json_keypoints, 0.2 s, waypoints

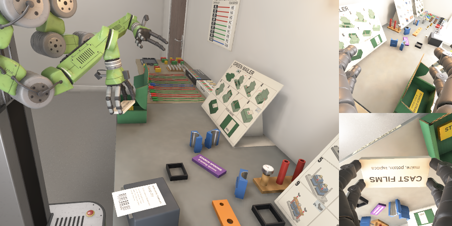R 334 -19 981, 20 -4 -98, 43 90 5, 104, tips 18 -60 147, 18 60 148, -18 60 148, -18 -60 148. L 482 270 1176, 43 -84 -32, -86 -49 14, 120, tips 18 68 147, 18 -68 147, -18 -68 147, -18 68 147. Base. Camera 340 -906 1353, 19 89 -41, 98 -17 7
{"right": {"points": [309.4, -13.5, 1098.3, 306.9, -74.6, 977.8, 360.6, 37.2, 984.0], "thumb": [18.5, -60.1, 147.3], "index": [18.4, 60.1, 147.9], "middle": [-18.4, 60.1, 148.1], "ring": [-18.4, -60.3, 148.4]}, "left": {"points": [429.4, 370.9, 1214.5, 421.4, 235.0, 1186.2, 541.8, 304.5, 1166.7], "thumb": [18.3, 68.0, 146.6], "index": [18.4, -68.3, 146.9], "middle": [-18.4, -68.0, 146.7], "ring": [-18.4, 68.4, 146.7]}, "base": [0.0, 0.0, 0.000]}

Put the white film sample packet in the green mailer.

{"right": {"points": [293.7, 19.0, 1089.5, 305.0, -37.5, 970.8, 334.5, 68.3, 974.1], "thumb": [18.5, -44.3, 148.4], "index": [18.4, 36.1, 148.9], "middle": [-18.4, 37.0, 149.4], "ring": [-18.4, -36.7, 149.8]}, "left": {"points": [429.7, 371.2, 1214.3, 421.7, 235.3, 1186.0, 542.2, 305.0, 1166.4], "thumb": [18.3, 68.5, 146.7], "index": [18.4, -68.3, 147.0], "middle": [-18.4, -67.5, 146.7]}, "base": [-0.1, -0.1, 0.000]}
